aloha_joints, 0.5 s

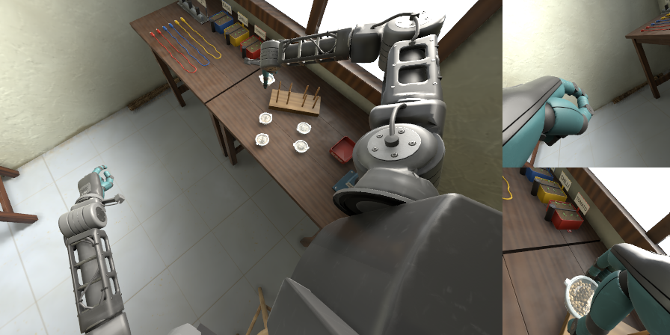R joints 51 89 -76 94 46 -65 100, 434 -668 141, 1 0 -100, 25 -97 0, 50, tips 17 12 124, 21 78 126, 4 77 125, -13 104 120. L joints 46 13 -49 65 30 -37 19, 719 22 126, 25 -21 -95, -88 35 -31, 0, tips 33 -78 95, 29 -110 122, 6 -40 64, -10 -38 59. Torso joints 409. Base. Camera 186 -49 767, 17 -32 -93, -88 -47 0
[0.800, 0.225, -0.861, 1.127, 0.523, -0.642, 0.339, 0.00, 0.033, -0.078, 0.095, 0.029, -0.110, 0.122, 0.006, -0.040, 0.064, -0.010, -0.038, 0.059, 0.896, 1.557, -1.334, 1.646, 0.809, -1.126, 1.739, 0.52, 0.017, 0.012, 0.124, 0.021, 0.078, 0.126, 0.004, 0.077, 0.125, -0.013, 0.104, 0.120, 0.409, 0.000, 0.000, 0.000]

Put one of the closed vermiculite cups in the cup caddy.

[0.800, 0.225, -0.861, 1.127, 0.522, -0.642, 0.340, 0.00, 0.032, -0.079, 0.095, 0.029, -0.109, 0.122, 0.006, -0.040, 0.064, -0.010, -0.038, 0.059, 0.883, 1.625, -1.314, 1.661, 0.955, -1.407, 2.094, 0.50, 0.017, 0.014, 0.124, 0.021, 0.077, 0.125, 0.004, 0.077, 0.125, -0.013, 0.104, 0.120, 0.409, 0.000, 0.000, 0.000]
